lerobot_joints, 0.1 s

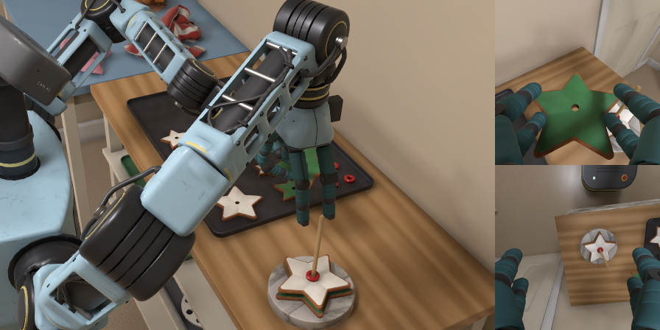R joints -17 145 50 75 140 -115 -60, 399 -258 370, 0 0 -100, 0 100 0, 112, tips 19 -66 131, 19 66 131, -19 66 131, -19 -66 131. L joints 127 29 -100 114 -110 54 -20, 511 -50 240, 72 -43 -54, -52 -86 0, 75, tips 19 45 131, 19 -46 131, -19 -43 132, -19 37 131. Torso joints 552. Base. Camera 73 -852 912, 31 73 -61, 93 -37 4
{"right_j1.pos": -16.9, "right_j2.pos": 145.1, "right_j3.pos": 49.6, "right_j4.pos": 74.8, "right_j5.pos": 140.4, "right_j6.pos": -115.2, "right_j7.pos": -60.0, "right_grip.pos": 100, "right_thumb_x.pos": 18.6, "right_thumb_y.pos": -65.8, "right_thumb_z.pos": 131.2, "right_index_x.pos": 18.6, "right_index_y.pos": 65.7, "right_index_z.pos": 131.2, "right_middle_x.pos": -18.6, "right_middle_y.pos": 65.7, "right_middle_z.pos": 131.2, "right_ring_x.pos": -18.6, "right_ring_y.pos": -65.7, "right_ring_z.pos": 131.2, "left_j1.pos": 126.9, "left_j2.pos": 28.6, "left_j3.pos": -100.3, "left_j4.pos": 113.7, "left_j5.pos": -110.2, "left_j6.pos": 53.9, "left_j7.pos": -19.9, "left_grip.pos": 67, "left_thumb_x.pos": 18.6, "left_thumb_y.pos": 45.3, "left_thumb_z.pos": 131.2, "left_index_x.pos": 18.6, "left_index_y.pos": -45.6, "left_index_z.pos": 131.3, "left_middle_x.pos": -18.6, "left_middle_y.pos": -43.3, "left_middle_z.pos": 131.6, "left_ring_x.pos": -18.6, "left_ring_y.pos": 37.2, "left_ring_z.pos": 131.4, "t1.pos": 552.5, "forward.pos": 0.0, "left.pos": 0.0, "turn_left.pos": 0.0}

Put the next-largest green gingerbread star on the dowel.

{"right_j1.pos": -16.9, "right_j2.pos": 145.1, "right_j3.pos": 49.6, "right_j4.pos": 74.8, "right_j5.pos": 140.4, "right_j6.pos": -115.2, "right_j7.pos": -60.0, "right_grip.pos": 100, "right_thumb_x.pos": 18.6, "right_thumb_y.pos": -65.8, "right_thumb_z.pos": 131.2, "right_index_x.pos": 18.6, "right_index_y.pos": 65.7, "right_index_z.pos": 131.2, "right_middle_x.pos": -18.6, "right_middle_y.pos": 65.7, "right_middle_z.pos": 131.2, "right_ring_x.pos": -18.6, "right_ring_y.pos": -65.7, "right_ring_z.pos": 131.2, "left_j1.pos": 126.1, "left_j2.pos": 14.4, "left_j3.pos": -98.7, "left_j4.pos": 104.5, "left_j5.pos": -111.8, "left_j6.pos": 55.0, "left_j7.pos": -15.0, "left_grip.pos": 67, "left_thumb_x.pos": 18.6, "left_thumb_y.pos": 45.5, "left_thumb_z.pos": 131.2, "left_index_x.pos": 18.6, "left_index_y.pos": -45.5, "left_index_z.pos": 131.4, "left_middle_x.pos": -18.6, "left_middle_y.pos": -30.7, "left_middle_z.pos": 131.2, "left_ring_x.pos": -18.6, "left_ring_y.pos": 22.2, "left_ring_z.pos": 129.4, "t1.pos": 552.6, "forward.pos": 0.0, "left.pos": -0.1, "turn_left.pos": 0.0}
